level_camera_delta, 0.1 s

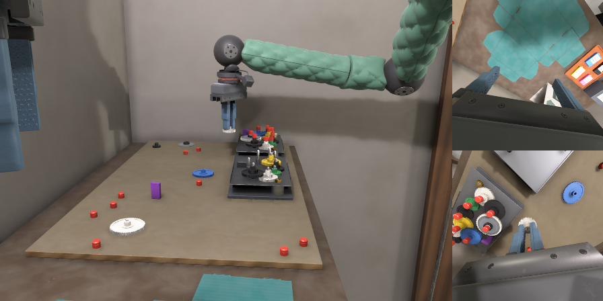R 8 228 1133, 0 100 0, -64 0 -77, 12. L -149 60 275, 0 100 0, 34 0 -94, 110. Base. Camera 1153, 0 26 97, 100 0 0

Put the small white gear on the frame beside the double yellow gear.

R536496465500481500488 L500500500500500500500 B500500500
